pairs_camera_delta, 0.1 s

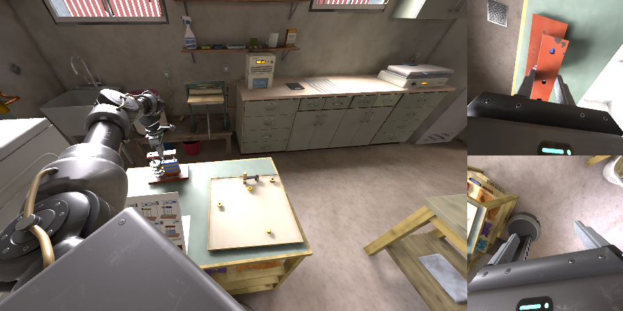R 613 273 207, 0 75 66, 82 38 -43, 110. L -383 -14 864, 1 78 62, 19 61 -77, 39. Base. Head 35 41. Camera 1544, 0 -75 -66

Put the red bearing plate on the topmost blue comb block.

R: position x=+1 y=+1 z=+0 | L: position x=+0 y=+3 z=+3 grip=-39 | base forward=+0 left=+0 turn_left=+0.0
